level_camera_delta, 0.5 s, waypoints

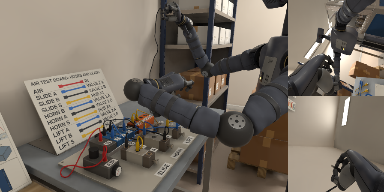R 86 -134 1143, -95 4 -32, 22 -64 -74, 1, tips 18 34 107, 19 55 107, 6 45 62, -10 43 56, -22 42 50. L 150 197 785, 48 52 70, -77 64 5, 13, tips 18 -28 106, 18 -67 108, 6 -44 75, -10 -40 66, -21 -39 59. Base. Camera 1251, 0 25 97, 100 0 0

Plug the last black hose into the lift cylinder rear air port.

R500500500500500500499t500519490i505480483m500499501r500500500l501500500 Lt500500500i500500500m500500500r500500500l500500500 B500500500
